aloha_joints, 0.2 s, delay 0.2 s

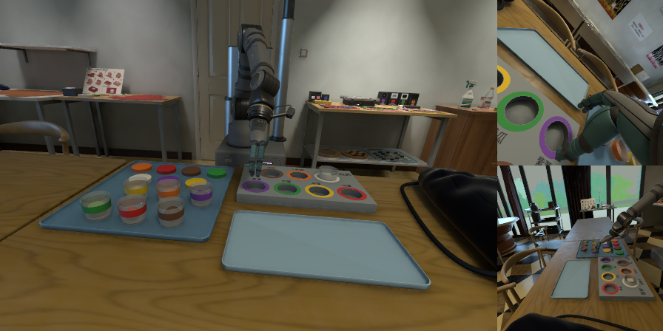R joints -15 12 -1 112 -31 25 45, 519 88 86, 0 -1 -100, 99 -12 0, 72, tips 13 -3 105, 20 82 106, 6 81 105. Torso joints 396. Base. Camera 1076 102 299, -93 -6 -36, -9 100 4
[-0.266, 0.204, -0.022, 1.949, -0.541, 0.434, 0.792, 0.90, 0.013, -0.003, 0.105, 0.020, 0.082, 0.106, 0.006, 0.081, 0.105, 0.396, 0.000, 0.000, 0.000]

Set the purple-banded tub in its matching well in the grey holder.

[0.112, 0.348, 0.094, 1.759, -0.201, 0.403, 0.233, 0.90, 0.013, -0.003, 0.105, 0.020, 0.082, 0.106, 0.006, 0.082, 0.106, 0.396, 0.000, 0.000, 0.000]
